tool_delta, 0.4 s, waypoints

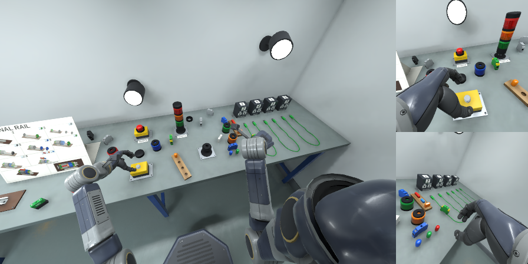R 271 505 394, 7 94 34, 78 -26 57, 28, tips 15 26 124, 24 68 125, 7 69 125, -10 40 66, -21 39 59. L -331 595 343, 43 87 23, 42 3 -91, 69, tips 15 -5 124, 23 -89 125, 6 -89 125, -10 -40 68, -21 -40 59. Base. Camera 1517, 0 73 68, 100 0 0

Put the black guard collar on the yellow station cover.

R500500500500500500499t500500500i500500499m500500500r500500500l500500500 L492513479520487478501t500501500i500500500m500500500r501500499l500500500 B500500500
